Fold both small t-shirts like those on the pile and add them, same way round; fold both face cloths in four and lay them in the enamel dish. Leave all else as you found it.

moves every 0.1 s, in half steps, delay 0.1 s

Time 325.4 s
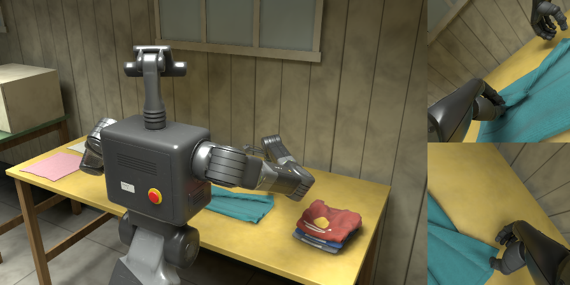C523 R553715626494595468518532593036t515521624i521572626m504573625r487573621l472575609e564661542 L478718631520591535455540421000t516460625i522447626m505449627r487453622l472451609e379673606

R498516498490490501500
R499520496492492501500
R499522496492494501500
R499520496492494501500
R501516494494496501500
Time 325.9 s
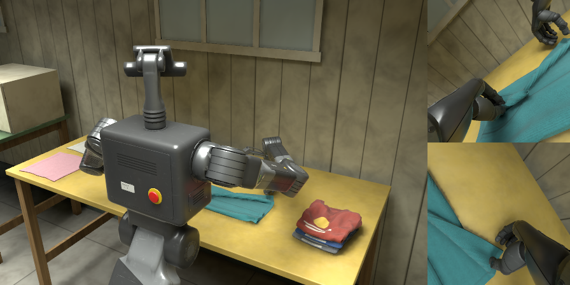C523 R552720626495591460511541591036t515521624i521572626m504573625r487573621l472575609e560661546 L478718631520591535455540421000t516460625i522447626m505449627r487453622l472451609e379673606

R501508492
R501502490
R500498488
R500498484
R498498482
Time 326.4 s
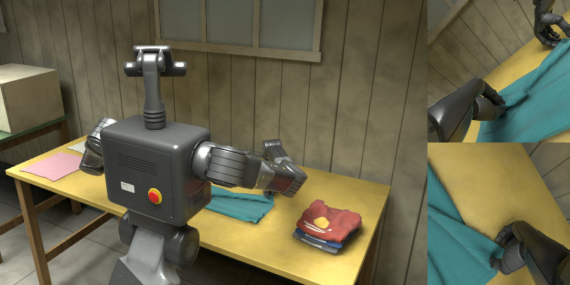C523 R552722624496591458510542590036t515521624i521572626m504573625r487573621l472575609e561662544 L478718631520591535455540421000t516460625i522447626m505449627r487453622l472451609e379673606

R498498482
R500498484
R500498484
R498498486
R498498488e511496493
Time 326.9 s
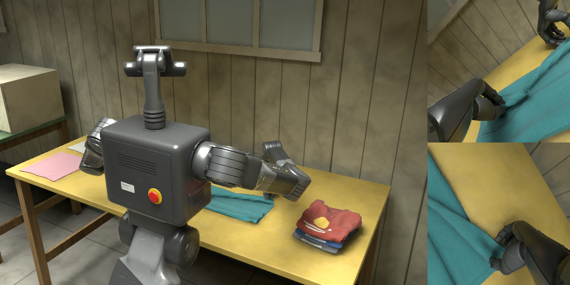C523 R552722620496591458510542590036t515521624i521572626m504573625r487573621l472575609e563663541 L478718631520591535455540421000t516460625i522447626m505449627r487453622l472451609e379673606

hold
hold
hold
hold
R499488492
R498480486
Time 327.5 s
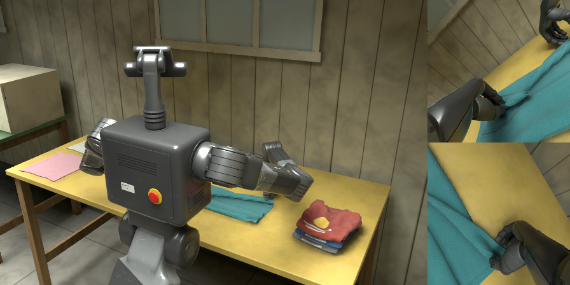C523 R552722619496591458510542590036t515521624i521572626m504573625r487573621l472575609e565662540 L478718631520591535455540421000t516460625i522447626m505449627r487453622l472451609e379673606

R498478484
R498482484500502500500
R498484486500504500500
R498486486500506500500
R496486484500508500500
